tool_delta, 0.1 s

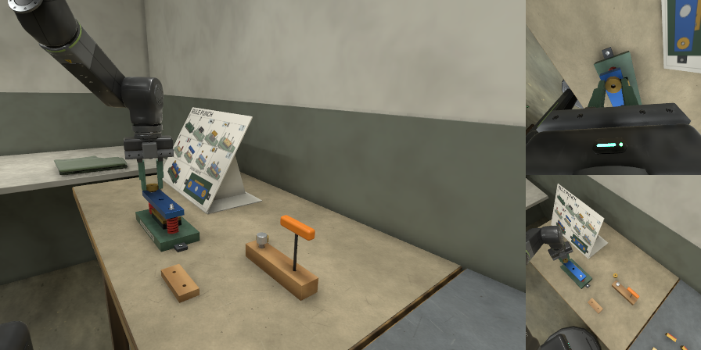R -277 242 733, 0 100 0, 92 0 38, 28. Base. Camera 342, 1 28 96, 100 -2 0

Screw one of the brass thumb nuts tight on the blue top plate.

R500500501500500557472 B500500500
